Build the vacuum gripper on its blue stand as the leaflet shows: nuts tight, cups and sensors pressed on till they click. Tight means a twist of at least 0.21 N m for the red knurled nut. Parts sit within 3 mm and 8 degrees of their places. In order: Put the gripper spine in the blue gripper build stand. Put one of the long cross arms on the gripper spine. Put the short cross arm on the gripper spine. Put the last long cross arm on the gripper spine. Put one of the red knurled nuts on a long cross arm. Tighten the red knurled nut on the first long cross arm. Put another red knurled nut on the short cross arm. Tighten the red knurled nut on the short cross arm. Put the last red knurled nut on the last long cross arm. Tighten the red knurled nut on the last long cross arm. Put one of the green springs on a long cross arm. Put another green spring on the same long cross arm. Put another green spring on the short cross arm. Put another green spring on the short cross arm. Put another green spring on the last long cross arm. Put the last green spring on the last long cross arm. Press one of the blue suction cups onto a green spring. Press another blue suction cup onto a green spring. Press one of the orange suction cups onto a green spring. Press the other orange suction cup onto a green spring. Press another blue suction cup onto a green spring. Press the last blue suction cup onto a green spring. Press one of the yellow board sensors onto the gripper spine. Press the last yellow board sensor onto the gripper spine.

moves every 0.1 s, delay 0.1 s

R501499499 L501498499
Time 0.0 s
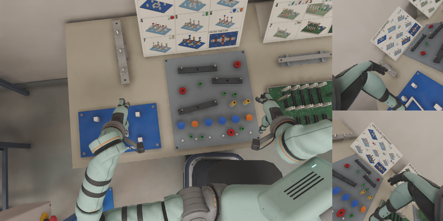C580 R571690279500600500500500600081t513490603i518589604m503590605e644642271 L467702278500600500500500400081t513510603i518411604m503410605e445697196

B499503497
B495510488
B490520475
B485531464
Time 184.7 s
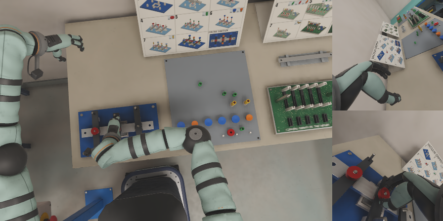C580 R450747274500600500507500600021t511523604i520557605m505556604e523696260 L425687328500600500421500438050t513492605i520429606m505429606e399661245

R499498499500499500500t503506499i500497500m500498500
Rt499500500i500499500m501500500
R499498499500498500500t499499500i500501500m501501500
R499498499501496500500t500498500i500501500m500502500
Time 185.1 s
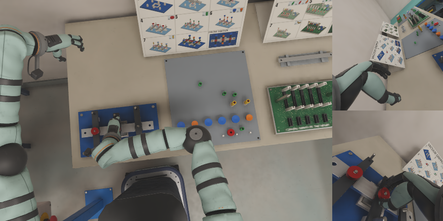C580 R450747274500600500506500600023t510521605i520558606m505557605e523696260 L425687328500600500421500438050t513492605i520429606m505429606e399661245

R500498499501484500500t501498500i500502500m500502500
R500499499500464500500t501497500i500503500m500502500
R501499499499450500500m500503500e538489508
R502498499500446500500i500501500
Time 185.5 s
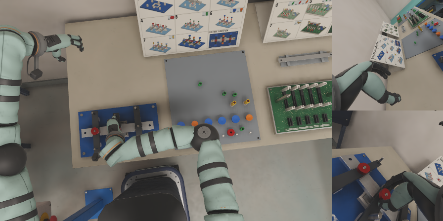C580 R450747274501600500458500591029t511519605i520561606m505560605e533693262 L425687328500600500421500438050t513492605i520429606m505429606e399661245

R502499499500445500500t500498500m500500499
R502499499499445500500t501499500m500499500
R501498500499447501500
R500498500499450501500
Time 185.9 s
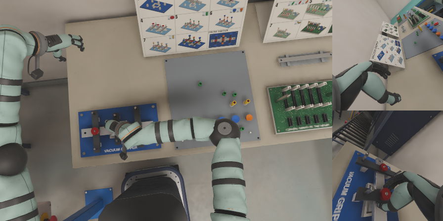C580 R450747273502600500408501539031t511517605i520561606m505560604e543688264 L426687328500600500421500438050t513492605i520429606m505429606e399661245

R500498501499452500500
R500497501499450500500
R499497499499447501500m500501500
R499498498498446501500
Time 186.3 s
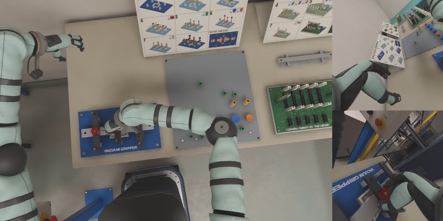C580 R450747274502600501407502464031t512517605i520561606m505560605e540685265 L425687328500600500421500438050t513492605i520429606m505429606e399661245

R500498498499445500500
R500498498499445500500t501500500
R500498498499452499500
R500498497500473499500
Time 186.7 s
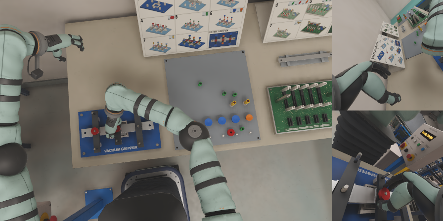C580 R450747274499600500463499407031t512517605i520561606m505561605e520689262 L425687328500600500421500438050t513492605i520429606m505429606e399661245

hold
hold
hold
hold
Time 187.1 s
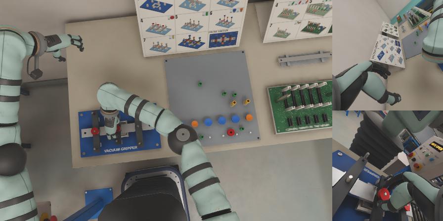C580 R450746274500600500477500403031t513517605i520561606m505561605e512688259 L425687328500600500421500438050t513492605i520429606m505429606e399661245

R501498499500501500500t500502500i500498500m500499500
R500498499501502500500t500505500i500494500m500496500
R501498499501503500500t500505500i500495500
R502498499500508500500t500501500m500496500
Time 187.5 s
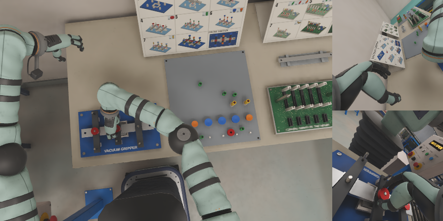C580 R450746274500600501474501403026t513519605i520557606m505558605e513688260 L425687328500600500421500438050t513492605i520429606m505429606e399661245

R501499499500526500500t500505499i499497499m500499500e527502507
R501499499500544500500t501511497i499494498m500498499
R502498499500553501500t502516496i499492498m500496498
R502499499500555501500t503514496e548494506
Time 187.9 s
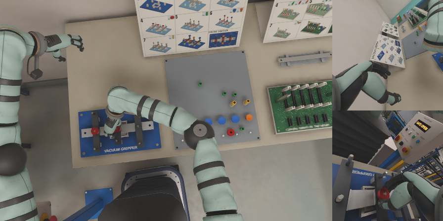C580 R450747274501600501425502433022t510522604i520556605m505556604e530689263 L425687328500600500421500438050t513492605i520429606m505429606e399661245

R502499499500554501500t505514497i498491498m500495499
R501498498501552501500t507513497
R501498497500548501500t508513497i498490497e514480504
R500499496499544502500t509512497i498492498e510508498
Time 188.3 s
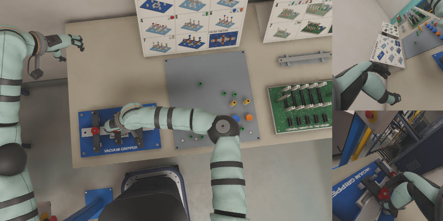C580 R450747274502600501400502497020t508523604i520556606m505556605e541681265 L425687328500600500421500438050t513492605i520429606m505429606e399661245

R500498498500536502500t511510498i498493498m500496499e507526494
R500497499501519501500t512508499i498495499m499497499
R500498498t512507499i499495499m499498499
Rt511505500i499496499
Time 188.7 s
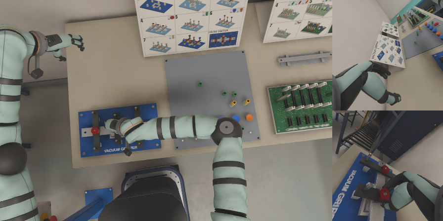C580 R450747274500600500407500537020t505523604i521556606m505557605e544686264 L425687328500600500421500438050t513492605i520429606m505429606e399661245

Rt510504500
Rt506503500i499498499m500499499
R500498498500500500500t500501500i499500500m500499500
R500498498500498500500t499500500i500501500m500501500
R500498498500497500500t500499500i500502500m500502500
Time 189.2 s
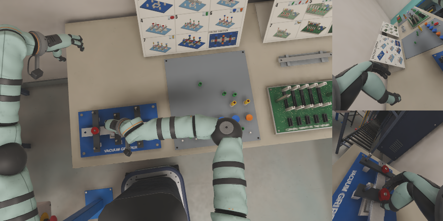C580 R450746274500600500407500535023t504521604i521557606m505557605e544686264 L425687328500600500421500438050t513492605i520429606m505429606e399661245

R500498499501496500500t501498500i500502500m500503500
R501498499501494500500t501498500i500503500m500503500
R501499499500495501500t501497500i500503500
hold
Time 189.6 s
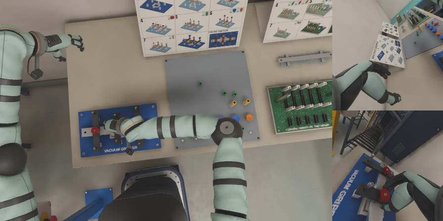C580 R450746274500600501404500529028t505519604i521559606m505560605e544685264 L425687328500600500421500438050t513492605i520429606m505429606e399661245

R500498499500499500500t504498500i500502500
R500498499t506499500
hold
R501499499500501500500t505505501i499494500m501496501
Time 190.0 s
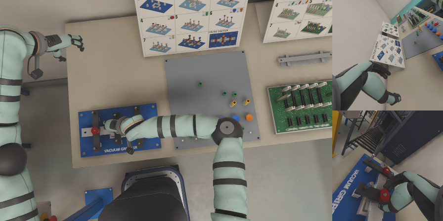C580 R450746274500600501404500528031t509517604i521561606m505561605e544685264 L425687328500600500421500438050t513492605i520429606m505429606e399661245

R501499500500502500500t503504501
R501499500499504500500t502504500i500494500m500495500
R500499499499508500500t501501500i500499500
R500499499500514499500t501512497i499494498m500495498
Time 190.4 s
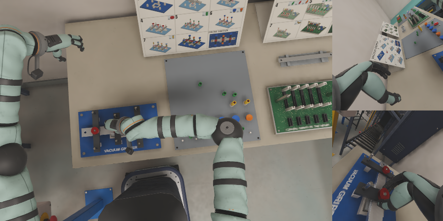C580 R450746274500600500406500535025t512519605i520557606m505557606e544686264 L425687328500600500421500438050t513492605i520429606m505429606e399661245

R501499499501523499500t502525492i498488496m500489495
R501499499501530500500t503527491i498487496m499488495
R501499499501533501500t504523492i498488496m499489495
R500498499500533500500t506524492i498488496
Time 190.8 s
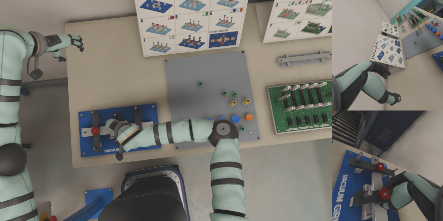C580 R450747274500600500424500565020t509522604i521555605m505555605e542689263 L425687328500600500421500438050t513492605i520429606m505429606e399661245

R500498500500532500500t509525490i497486495m500489495
R500498499501533500500t511527489i497486495m499488495
R500498499501533499500t513527489m499488495
R500498499500533499500t515526490
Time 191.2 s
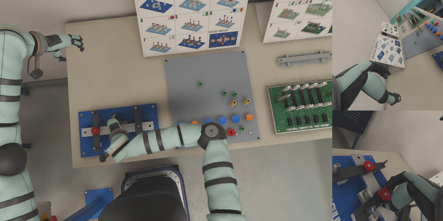C580 R450747275500600500470500596017t503524603i521553605m505555604e531695261 L425687328500600500421500438050t513492605i520429606m505429606e399661245

R500498499500533500500t517524491i497488496m500489495e472504495
R501498498501527500500t519522492i497490496m499489496
R500498498500514499500t521520494i497490497m500492497
Rt520517494m500497499
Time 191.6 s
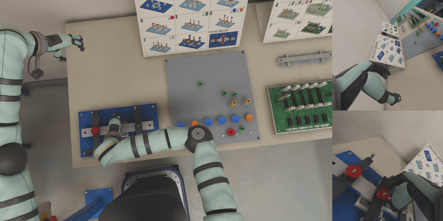C580 R451747275500600500506500600013t503527602i520554605m505551603e524697260 L426687328500600500421500438050t513492605i520429606m505429606e399662245

Rt519515495
Rt518514496m500498500
R498499499500500500500t517513496
hold
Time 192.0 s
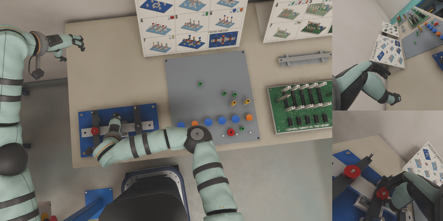C580 R451747275500600501507499600014t505526603i520554605m505551604e524697260 L426687328500600500421500438050t513492605i520429606m505429606e399661245

Rt517514496
hold
R497498498t511509498i498493498m500499500
R496498497499499500500t503502500i500498500m500499500
R495498497499498500500t500499500i500501500m500501500
R495498497500497500500t501499500i500501500m500502500
